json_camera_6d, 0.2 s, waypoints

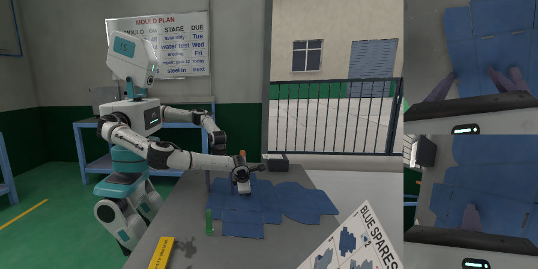R 214 274 1075, 28 61 74, -1 77 -63, 0. L 90 266 1111, 5 97 23, 98 -1 -18, 103. Base. Camera 544, -4 -97 -23
{"right": {"position": [0.214, 0.274, 1.075], "rotation": [0.960, -0.168, -0.223, -0.011, 0.774, -0.634], "gripper": 0.000}, "left": {"position": [0.090, 0.266, 1.111], "rotation": [0.172, -0.240, 0.955, 0.984, -0.011, -0.180], "gripper": 0.103}, "base": [0.000, 0.000, 0.000]}

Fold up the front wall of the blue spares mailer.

{"right": {"position": [0.208, 0.293, 1.077], "rotation": [0.968, -0.146, -0.204, -0.023, 0.758, -0.652], "gripper": 0.000}, "left": {"position": [0.101, 0.257, 1.107], "rotation": [0.164, -0.239, 0.957, 0.982, -0.057, -0.182], "gripper": 0.100}, "base": [0.000, 0.000, 0.000]}
